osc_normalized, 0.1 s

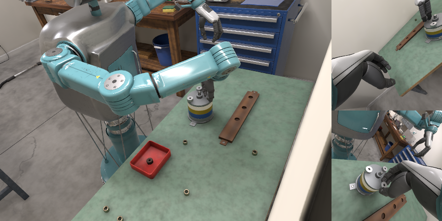R 551 -88 108, 0 1 -100, -47 88 1, 17, tips 15 30 124, 24 61 126, 7 62 126. L 470 231 170, 0 0 -100, -97 25 0, 30, tips 15 -24 125, 23 -70 126, 6 -69 125. Base. Camera 722 -700 606, -38 66 -65, 91 39 -14

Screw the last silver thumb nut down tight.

[0.000, 0.000, 0.000, 0.000, 0.000, 0.000, 1.00, 0.000, 0.025, -0.007, 0.001, -0.016, -0.001, 0.000, -0.014, -0.002, 0.000, 0.000, 0.000, 0.000, 0.000, 0.000, 0.37, 0.000, 0.000, 0.000, 0.000, 0.000, 0.000, 0.000, 0.000, 0.000, 0.000, 0.000, 0.000]
